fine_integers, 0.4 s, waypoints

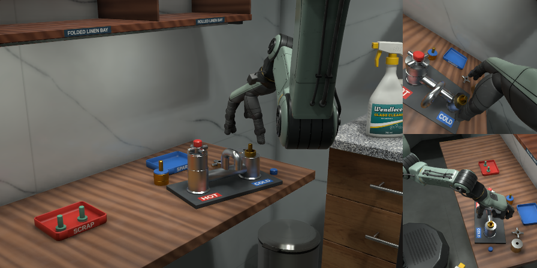R 408 -440 139, 0 -1 -100, 91 -41 0, 105, tips 20 -8 149, 30 116 152, 8 117 150, -13 48 79. Camera -122 720 517, 48 -83 -29, -87 -49 -1
40804,-43968,13894,26300,17085,-34,10536,2003,-789,14850,3017,11605,15193,838,11710,14973,-1333,4824,7935

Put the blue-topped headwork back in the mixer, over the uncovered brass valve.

47372,-39515,15250,25627,18171,47,7640,1982,988,14891,3087,10510,15057,833,9940,14996,-1334,4815,7934
